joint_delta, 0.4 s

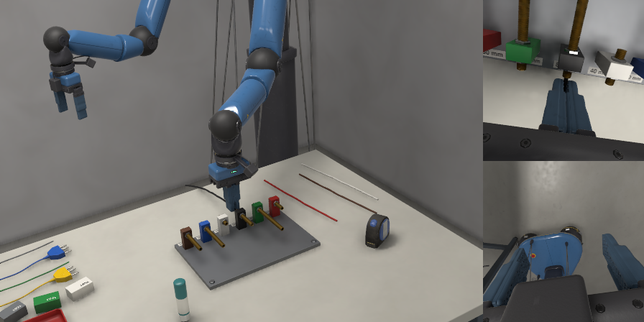R joints -1 25 87 0 -112 1, 577 -208 1046, 0 0 -100, 0 -100 0, 94. L joints 23 23 66 0 -89 -132, 533 410 909, 0 0 -100, 95 -32 0, 4. Torso joints 831. Base. Camera 1484 1404 1731, -63 -63 -45, -68 73 -8

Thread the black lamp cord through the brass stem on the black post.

L501502497500502499515 B500500500
